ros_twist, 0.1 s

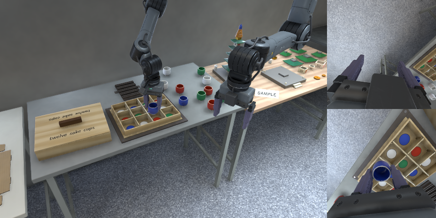R 374 -177 119, 0 0 -100, 43 -90 0, 49. L 415 207 268, 0 0 -100, 0 -100 0, 94. Base. Camera 1028 411 770, -62 -50 -61, -62 78 0

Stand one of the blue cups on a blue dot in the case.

right_twist: {linear: {x: 0.195, y: -0.116, z: 0.000}, angular: {x: 0.03, y: 0.05, z: -0.18}}
right_gripper: {position: 0.040}
left_twist: {linear: {x: 0.000, y: 0.000, z: 0.000}, angular: {x: 0.00, y: 0.00, z: 0.00}}
left_gripper: {position: 0.094}
cmd_vel: {linear: {x: 0.000, y: 0.000}, angular: {z: 0.00}}
